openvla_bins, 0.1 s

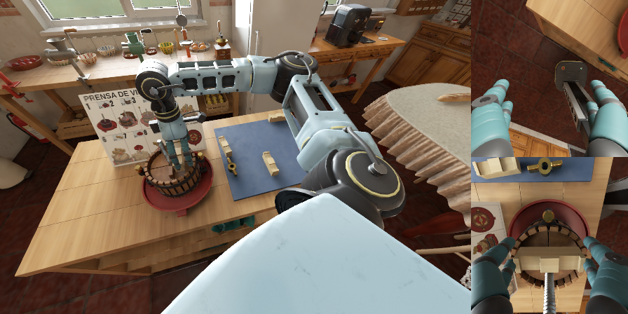R -169 -22 503, 0 62 78, 27 76 -60, 97, tips 19 -57 131, 19 57 131, -19 60 130, -19 -59 130. L -412 218 132, 0 61 79, 72 -55 43, 112, tips 19 66 131, 19 -66 131, -19 -66 131, -19 66 131. Base. Head -44 52. Camera 584, 0 -61 -79

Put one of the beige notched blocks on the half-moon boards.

128 129 130 128 128 128 221 128 128 128 128 128 128 128 127 128 128 128 128 128 128 128 128 128 128 255 128 128 128 128 128 128 128 128 128 128 128 128 128 128 128 128 128
